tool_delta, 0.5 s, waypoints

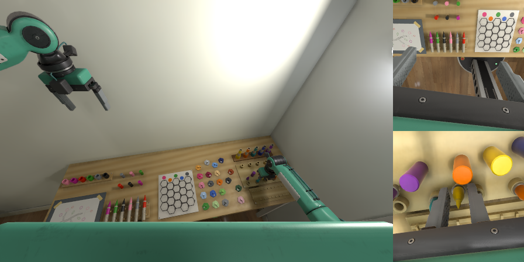R 424 874 349, 0 100 0, 99 0 17, 25. L -366 303 369, 0 100 0, 100 0 0, 110. Base. Head 0 49. Camera 902, 0 76 65, 100 0 0

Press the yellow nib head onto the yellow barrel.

R500500500500500500484 L499500500 B500500501
